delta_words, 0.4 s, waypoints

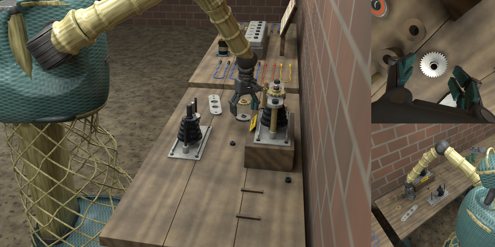R 233 745 1617, -1 100 1, -95 -1 -30, 85. Base. Camera 784, -1 44 90, 100 3 0

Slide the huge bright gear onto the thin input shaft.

R down 16 near 3 ccw 4 B500500500
